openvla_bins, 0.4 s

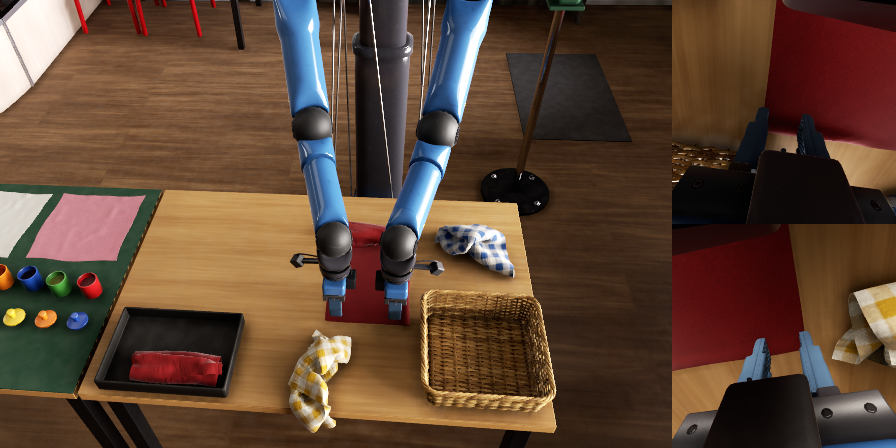R 2 188 1376, 3 70 72, -10 72 -69, 34. L 137 194 1364, 4 70 72, 10 -72 69, 34. Base. Camera 1156, -3 -70 -72

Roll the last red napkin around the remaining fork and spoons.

128 129 131 128 128 128 100 128 130 131 128 128 128 99 128 128 128
